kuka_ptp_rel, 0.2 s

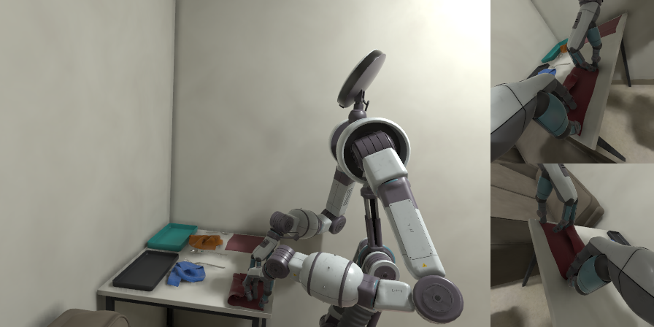R joints 13 26 -48 123 14 -67 10, 382 51 20, 0 0 -100, 69 72 0, 0, tips 21 55 150, 30 67 154, 7 67 152. L joints -17 37 -1 126 51 -54 -30, 375 240 26, 7 -7 -100, -70 70 -10, 31, tips 21 -32 153, 30 -83 155, 6 -84 154. Torso joints 554. Base. Camera 266 1400 704, 16 -98 -14, -98 -17 6

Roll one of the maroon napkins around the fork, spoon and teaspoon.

L: PTP_REL {A1 -0.38, A2 0.08, A3 0.17, A4 -0.14, A5 0.44, A6 0.73, A7 -0.56}
L: GRIP(37.7)
L: SET_thumb({thumb_x 0.0, thumb_y 5.0, thumb_z -0.3})
L: SET_index({index_x 0.0, index_y -4.4, index_z 0.0})
L: SET_middle({middle_x 0.0, middle_y -4.9, middle_z 0.0})
